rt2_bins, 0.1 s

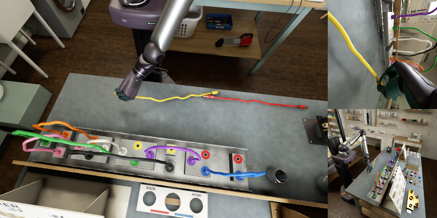R 447 -7 935, -5 -75 -66, 99 3 -11, 1, tips 15 35 124, 16 58 125, 7 45 63, -10 43 56, -22 42 51. Base. Camera 751 219 1506, -41 -5 -91, -13 99 1

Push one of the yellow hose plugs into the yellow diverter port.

0 144 119 130 127 135 128 255 128 128 128 128 128 128 128 128 128 128 128 128 128 128 128 128 128 128
